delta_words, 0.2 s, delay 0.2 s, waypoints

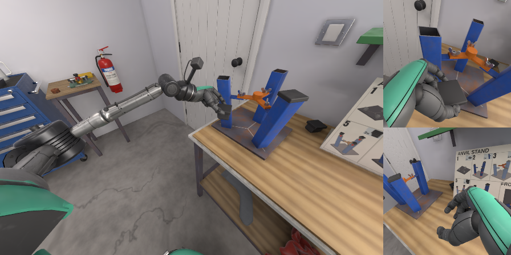R 460 224 25, -63 58 52, 57 -12 81, 18, tips 15 24 124, 15 70 125, 6 44 74, -10 40 66, -21 39 59. L 104 266 420, 71 66 -25, -34 0 -94, 33, tips 16 -13 124, 14 -78 125, 6 -44 63, -10 -42 56, -22 -42 51. Base. Head 21 32. Camera 473, -4 65 76, 100 6 0

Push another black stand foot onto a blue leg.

R right 0 close 1t500500500i500499499m500501499r500500500l500500500 L left 14 up 93 away 37 tipnear 1 cw 2 tipright 1 close 15t502472494i504528493m500500500r499498499l501501501 B500500500
